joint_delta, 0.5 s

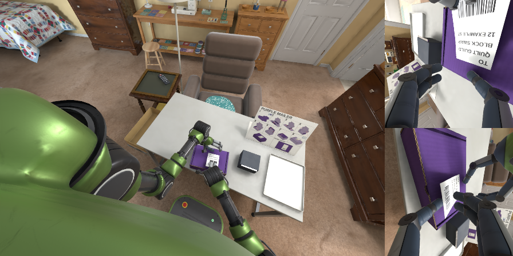R joints -51 -11 105 -4 -89 40, 385 38 842, 70 14 -70, 68 13 72, 19, tips 0 -19 146, 12 17 147, -12 17 147. L joints -8 4 89 6 -90 -71, 506 50 842, 14 -71 -69, -12 68 -73, 48, tips 0 44 148, 12 -21 147, -12 -21 147. Torso joints 697. Base. Camera 95 31 1690, 49 24 -84, 44 -90 0

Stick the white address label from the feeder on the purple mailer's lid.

R526524474502504474501t500500500i500500500m500500500 L459492529438452538482t500481498i500500500m500500500 B500500500
